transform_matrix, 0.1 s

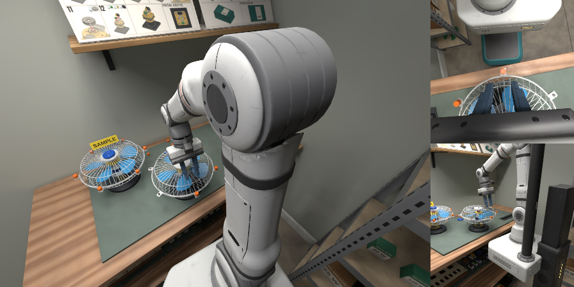R 356 16 233, -31 -1 -95, -2 100 -1, 30. Base. Camera -5 111 707, 66 -35 -67, -47 -88 0
matrix: -0.950 -0.022 -0.311 0.356 -0.019 1.000 -0.012 0.016 0.311 -0.006 -0.950 0.233; gripper: 0.030
base: 0.000 0.000 0.000

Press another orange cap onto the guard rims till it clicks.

matrix: -0.962 -0.023 -0.272 0.423 -0.021 1.000 -0.010 0.012 0.272 -0.004 -0.962 0.242
